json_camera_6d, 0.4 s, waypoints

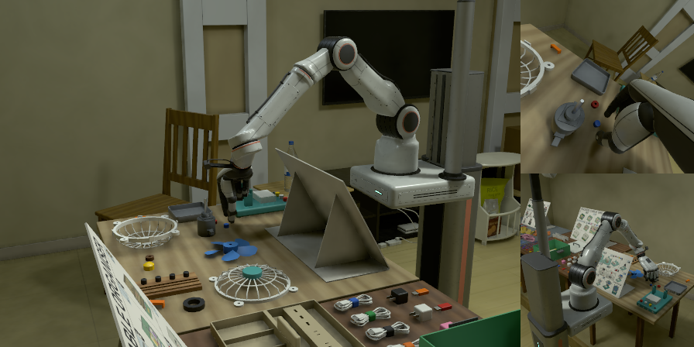R -103 131 1776, 1 96 27, -31 -25 92, 21, tips 21 36 176, 22 96 178, 9 62 106, -14 57 93, -30 56 85. Base. Camera 631, -1 -97 -26
{"arm": {"position": [-0.103, 0.131, 1.776], "rotation": [-0.952, 0.091, -0.291, -0.305, -0.254, 0.918], "gripper": 0.021, "thumb": [0.021, 0.036, 0.176], "index": [0.022, 0.096, 0.178], "middle": [0.009, 0.062, 0.106], "ring": [-0.014, 0.057, 0.093], "little": [-0.030, 0.056, 0.085]}, "base": [0.000, 0.000, 0.000]}

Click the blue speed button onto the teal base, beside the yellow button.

{"arm": {"position": [-0.113, 0.156, 1.782], "rotation": [-0.952, 0.084, -0.293, -0.305, -0.256, 0.917], "gripper": 0.021, "thumb": [0.021, 0.037, 0.176], "index": [0.022, 0.096, 0.178], "middle": [0.009, 0.062, 0.105], "ring": [-0.014, 0.057, 0.093], "little": [-0.030, 0.056, 0.085]}, "base": [0.000, 0.000, 0.000]}
